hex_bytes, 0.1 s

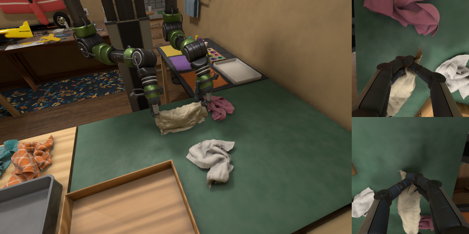R -109 485 521, 0 100 -1, -31 0 95, 0, tips 0 -6 145, 12 -1 145, -12 6 147. L 107 485 586, 0 100 0, 56 0 -83, 0, tips 0 3 144, 12 -3 146, -12 -7 148. Base. Camera 600, -3 70 72, 100 4 0

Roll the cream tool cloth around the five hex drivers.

84F8107C2803803822FFF8008008008008008008008008007B67E17C0800800800FFF800800800800800800800800800800800800
